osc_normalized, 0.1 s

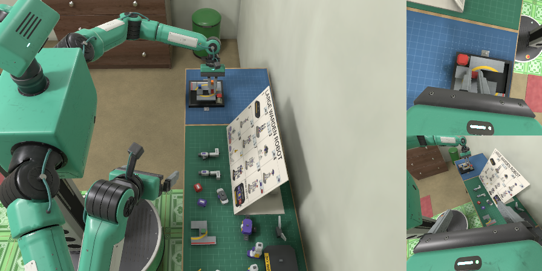R 372 -217 464, 27 70 -67, 96 -28 10, 110. L 563 466 58, -1 -44 -90, -100 1 0, 14. Base. Camera 483 -647 1186, 2 60 -80, 100 -3 0

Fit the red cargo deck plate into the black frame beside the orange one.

[0.000, 0.000, 0.000, 0.000, 0.000, 0.000, -1.00, 0.000, 0.004, -0.011, 0.000, 0.000, 0.000, 1.00, 0.000, 0.000, 0.000]
